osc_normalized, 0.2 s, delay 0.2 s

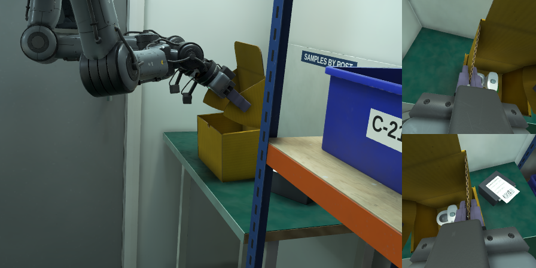R 511 -24 215, 79 -4 -62, -5 -100 0, 11. L 509 152 215, 79 3 -61, 4 -100 0, 6. Base. Camera 23 -1136 467, 30 91 -27, 95 -30 7

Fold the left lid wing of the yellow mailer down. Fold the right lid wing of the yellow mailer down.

[0.000, 0.000, 0.000, 0.000, 0.000, 0.000, 1.00, 0.000, 0.000, 0.000, 0.000, 0.000, 0.000, 1.00, 0.000, 0.000, 0.000]
